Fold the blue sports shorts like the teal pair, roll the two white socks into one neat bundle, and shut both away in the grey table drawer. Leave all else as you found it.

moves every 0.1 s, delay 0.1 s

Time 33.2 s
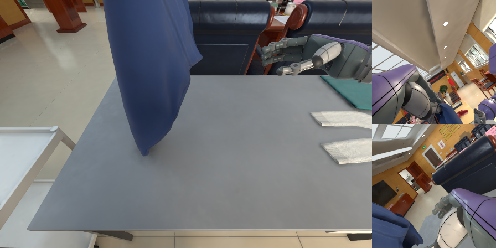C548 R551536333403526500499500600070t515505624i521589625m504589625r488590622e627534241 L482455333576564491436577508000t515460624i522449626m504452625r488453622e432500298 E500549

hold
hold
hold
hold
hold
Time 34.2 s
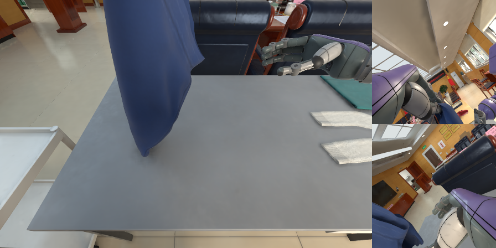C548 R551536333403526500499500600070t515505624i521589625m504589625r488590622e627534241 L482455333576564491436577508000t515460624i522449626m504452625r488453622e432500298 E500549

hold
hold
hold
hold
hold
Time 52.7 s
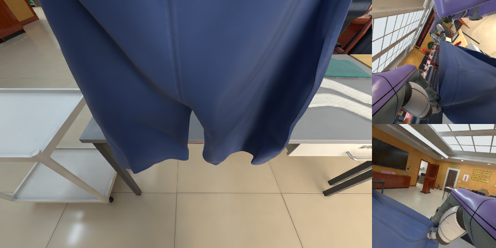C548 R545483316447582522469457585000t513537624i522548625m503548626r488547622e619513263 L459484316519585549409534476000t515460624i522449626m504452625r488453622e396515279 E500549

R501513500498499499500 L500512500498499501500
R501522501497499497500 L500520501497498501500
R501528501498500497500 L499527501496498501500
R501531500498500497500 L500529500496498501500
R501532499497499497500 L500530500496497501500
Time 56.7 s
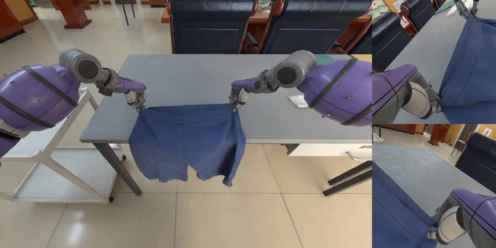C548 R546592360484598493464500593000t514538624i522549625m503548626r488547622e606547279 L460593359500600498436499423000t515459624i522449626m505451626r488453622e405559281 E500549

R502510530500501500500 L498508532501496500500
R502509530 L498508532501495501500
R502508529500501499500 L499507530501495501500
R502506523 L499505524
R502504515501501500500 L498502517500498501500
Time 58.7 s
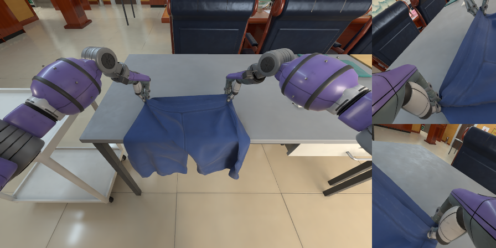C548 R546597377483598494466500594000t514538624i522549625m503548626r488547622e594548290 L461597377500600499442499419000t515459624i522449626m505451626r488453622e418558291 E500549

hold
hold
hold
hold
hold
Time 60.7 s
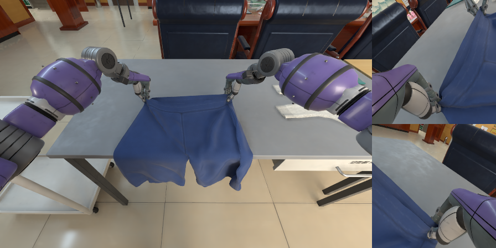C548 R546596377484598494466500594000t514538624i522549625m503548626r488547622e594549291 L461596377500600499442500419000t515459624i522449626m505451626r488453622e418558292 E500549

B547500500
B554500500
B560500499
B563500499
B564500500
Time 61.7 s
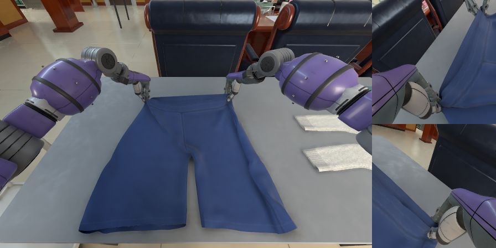C548 R546597377483598494466500594000t514538624i522549625m503548626r488547622e594548288 L460597377500600499442499419000t515459624i522449626m505451626r488453622e417558289 E500549

B512500500
hold
hold
hold
hold
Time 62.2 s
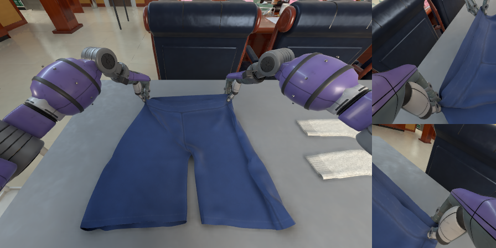C548 R546596377483598494466500594000t514538624i522549625m503548626r488547622e594548290 L460597377500600500442500419000t515459624i522449626m505451626r488453622e418558291 E500549

hold
hold
R500501500 L500501500
R500504501 L500504501500499500500
R501508501 L499508502500498500500
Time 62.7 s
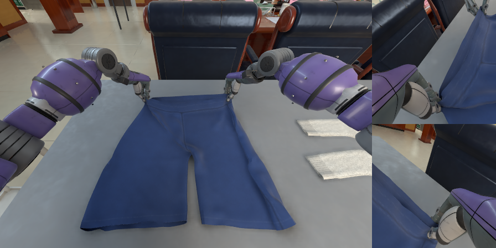C548 R545597377484598494466500594000t514538624i522549625m503548626r488547622e594548290 L461597377500600500442500418000t515459624i522449626m505451626r488453622e418558291 E500549

R501511501 L498510503500497500500
R501512502 L498510503500497500500
R501512502 L498511503500497501500
R502512501500500500500 L498512503499497501500
R502511501 L499511503499497500500
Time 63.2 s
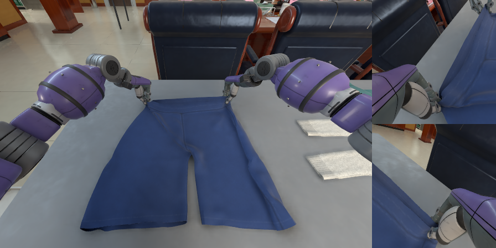C548 R545601378483598494466500594000t514538624i522549625m503548626r488547622e592550290 L460603378500600499446499416000t515459624i522449626m505451626r488453622e419560291 E500549

R502509501 L499509502500497500500
R502508501 L498507502
hold
hold
hold
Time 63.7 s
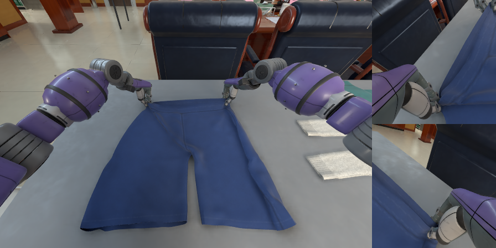C548 R545604379483598494466500594000t514538624i522549625m503548626r488547622e591551291 L460605379501600499448500414000t515459624i522449626m505451626r488453622e420561291 E500549

E500508
E500526
E500544
E500548
hold
hold
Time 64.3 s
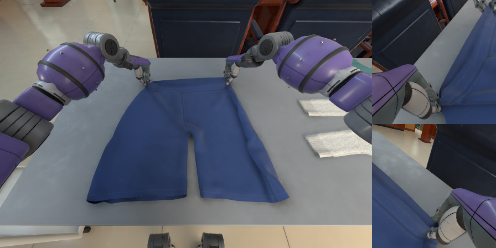C558 R545602381483598494466500594000t514538624i522549625m503548626r488547622e591549293 L460603382500600499448500414000t515459624i522449626m505451626r488453622e420559293 E500558

hold
hold
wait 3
L498502500500499500500t506460476i496528485m501513492
Lt503475487i498514493m500503496r499492501
Lt501502498i499493499m500486500r500486501
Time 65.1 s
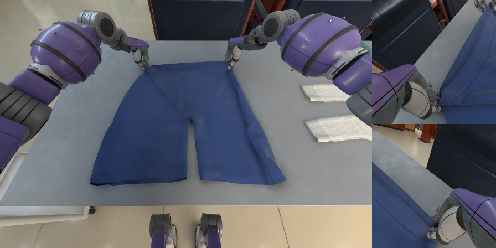C560 R546601382483598494466500594000t514538624i522549625m503548626r488547622e591549294 L460603382501600500449500414000t515459624i522449626m504451626r488453622e420559294 E500560

Lt499518501i499481501m501479500r499475501
Lt499522501i497479500m500481500r501483499
Li497481498m500488499r500490499
Lt500507500i497488498m500496500
Lt500501500i498493498
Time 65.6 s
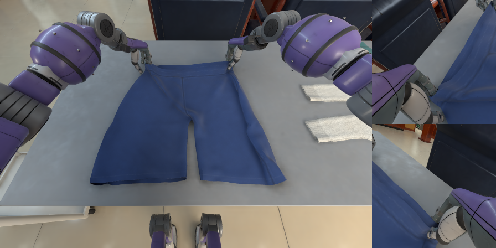C560 R546602382483598494466500594000t514538624i522549625m503548626r488547622e591549293 L460603382500600499449500414037t515479624i520427625m504428625r487429622e420559293 E500560

Lt500499500m500501500
L500500500i500499500
L499499500t500499500i501502501m500501500
L498498501i501503501
L498497501i501505501
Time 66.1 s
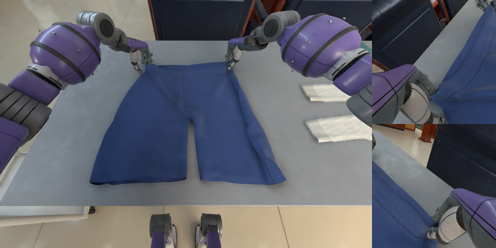C560 R546602382483598494466500594000t514538624i522549625m503548626r488547622e591549293 L459603382500600499449500414037t515478624i520424624m504428625r487428622e420559293 E500560

L498496501i501504501
L498493502i501503501
L497489502
L497484502i500501500
L497479501
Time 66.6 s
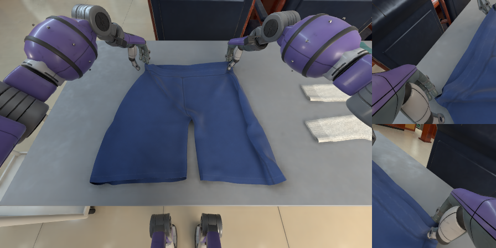C560 R546602382483598494466500594000t514538624i522549625m503548626r488547622e591549293 L458598383501600499449500414035t515478624i521428626m504429625r487428622e419556294 E500560

L499475500
L500470498
L501471497
L501482498
hold
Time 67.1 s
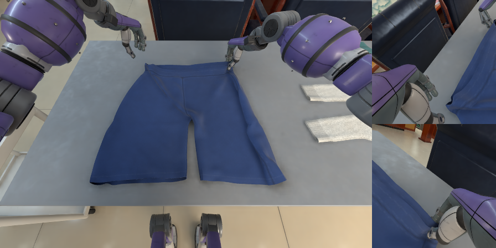C560 R546602382483598494466500594000t514538624i522549625m503548626r488547622e591549293 L458584382500600500449500414035t515478624i521428625m504429625r487428622e418552296 E500560

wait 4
L499500500
hold
hold
hold
L503498492500503500500t500501500i500499500m500499500r500499500
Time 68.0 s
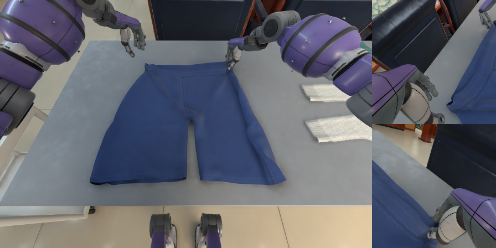C560 R546602382483598494466500594000t514538624i522549625m503548626r488547622e591549293 L458584382501600499449500414035t515478624i521428625m504429625r487428622e417552295 E500560

R499499500 L506494484500507500500
R499498499 L509491474500511500500
R499498500 L512489466500514500500e482500488
R500498500 L515489463500516500500
R499498500 L516490463499516500500
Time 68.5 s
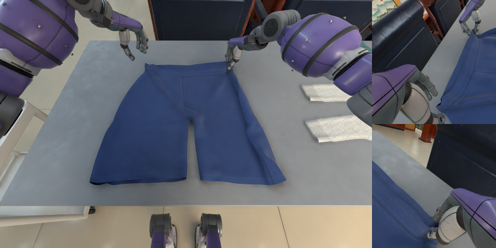C560 R546601382483598494466500594000t514538624i522549625m503548626r488547622e591549293 L462580370500600500434500425036t515479624i521428625m504428625r487428622e410552290 E500560

R499498500 L516491463499516500500
R499498500 L516492464500516500500
R499498500 L516494464499516500500
R499498500 L517495464499516499500
R499498500 L517497465499516499500
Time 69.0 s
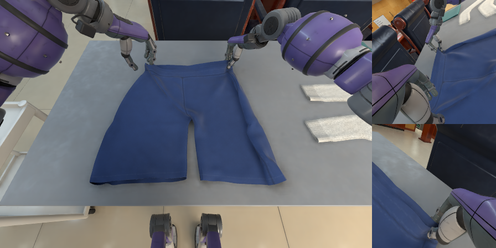C560 R545600382483598494466500594000t514538624i522549625m503548626r488547622e591548294 L471576349500600500415500448036t515479624i521427625m504428625r487428622e405554286 E500560

L518499463499516500500
R499499500500501499500 L519500463499516500500
R499498500 L520500463500516500500
R499498500501501499500 L520501463500516500500e500502499
R499499500 L520502464499516500500
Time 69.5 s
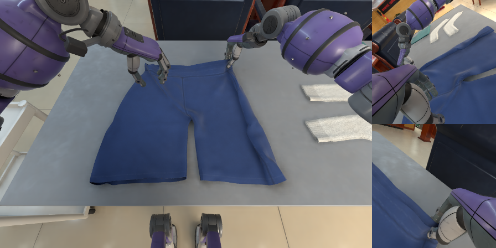C560 R545599382484599494467500594000t514538624i522549625m503548626r488547622e591548294 L481575329500600500403500476036t515479624i521427625m504428625r487428622e404556284 E500560

R499499500 L521502463499516499500
R499498500500501500500 L521503464499516499500
R499498500 L522504464499516500500
R499498500500501499500 L523505464500516500500
L523506464500516500500
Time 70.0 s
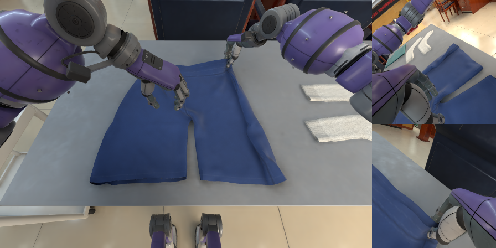C560 R544598381485599495469500595000t514538624i522549625m503548626r488547622e591547294 L493577309500600500400500506036t515479624i521427625m504428625r487428622e409559286 E500560

R499499500 L522507466499515500500
R499499499500501499500 L523508466499515500500
R499498499 L522509468500514499500
R499499500 L517507475500511499500
R499500500 L512505482500508500500
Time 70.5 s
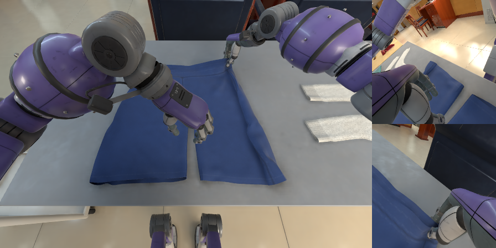C560 R544597381487599495470500595000t513538624i522549625m503548626r488547622e591547294 L505581291500600500406500533036t515479624i521427625m504428625r487427622e419565289 E500560

L506503491500504500500
R500500500
hold
hold
hold
hold
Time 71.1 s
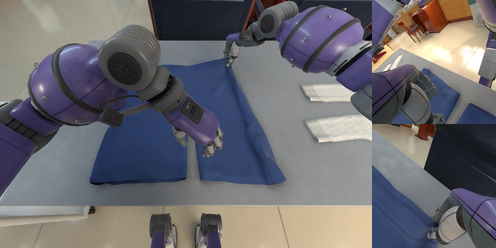C560 R543597381487599495470500595000t513538624i522549625m503548626r488547622e591547294 L507582287500600500408500538036t515479624i521427625m504428625r487427622e420565290 E500560

B499498501
B499497502
R500500500501501500500 B499497502
R499500501 B499497503
B498496503
R499499501500501500500 B498495504
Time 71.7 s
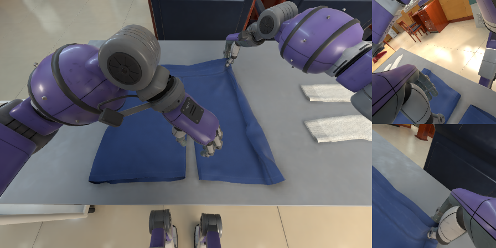C560 R543598381487599496471500596000t513538624i522549625m503548626r488547622e592547294 L507582287500600500408500538036t515479624i521427625m504428625r487427622e421565289 E500560

B498494504
R499500501500501500500 B498493505
R498501501 B498492505
R498500501500501500500 B498492506
R499500501 B497491506
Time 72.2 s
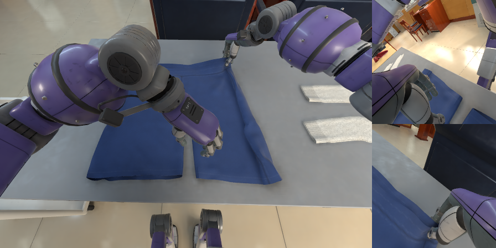C560 R543597382486599497472500596000t513538624i522549625m503548626r488547622e591547294 L507582287500600500408500538036t515479624i521427625m504428625r487427622e421565289 E500560

R499500501500502500500 B497490507
R499500501 B497490507
R498500501500501500500 B497490507
R498500502500502500500 B496489508
B496488508
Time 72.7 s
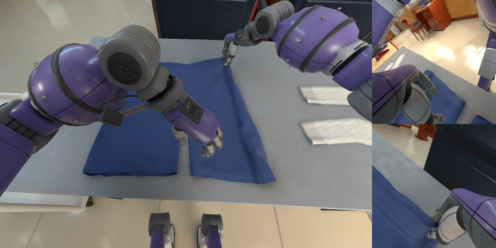C560 R542597383486599497475500597000t513538624i522549625m503548626r488547622e590547295 L507582287500600500408500538036t515479624i521427625m504428625r487427622e421565289 E500560

R499500501500502500500 B496488509
R499500502 B496487509
R497500502500502500500 B496487509
R498500502500502500500 B496487510
R498500502500502500500 B496486510
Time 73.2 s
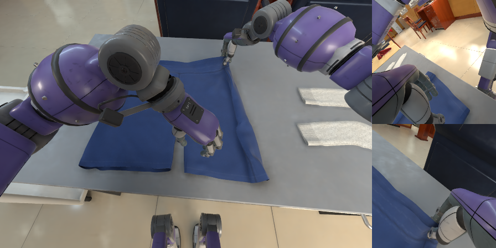C560 R541597384486599497478500598000t513538624i522549625m503548626r488547622e589547296 L507582287500600500408500538036t515479624i521427625m504428625r487427622e421565289 E500560

R498500502500502500500 B496485510
R498500502500502500500 B495485510
R498500502500502500500 B495485511
R498500502500502500500 B495485511
R497500502500502500500 B495484511
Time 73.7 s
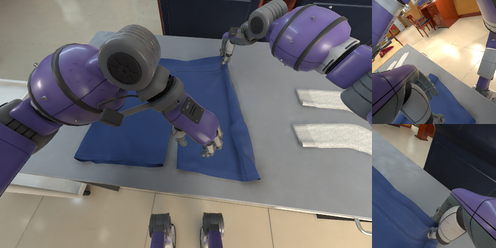C560 R540597385486599498482500598000t513538624i522549625m503548626r488547622e588547297 L507582287500600500408500538036t515479624i521427625m504428625r487427622e421565289 E500560

R498500502500503500500 B495484511
R498499502 B495484511
R498500503500502500500 B495484512
R498500503500503500500 B495484512
R498500503 B495484512
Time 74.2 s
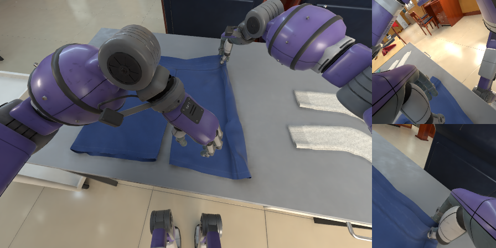C560 R539598386486599498487500599000t513538624i522549625m503548626r488547622e586547297 L507582287500600500408500538036t515479624i521427625m504428625r487427622e421565289 E500560

R498499502500502500500 B495483511
R498500502500503500500 B495483511
R498500502 B495484512
R497500503500502499500 B495484512
R497500503500502499500 B495483512
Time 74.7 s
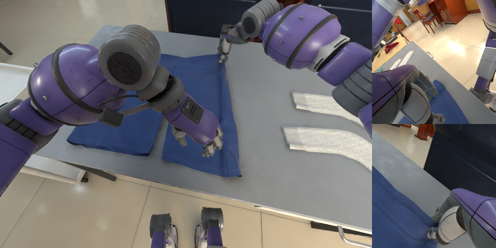C560 R537597387486599499491500600000t513538624i522549625m503548626r488547622e584546299 L507582287500600500408500538036t515479624i521427625m504428625r487427622e421565289 E500560

R499500502500503500500 B495483511
R500500502 B495484511
R497500502500502500500 B495484511
R497500503500502500500 B495485511
R498500503500502500500 B496485511
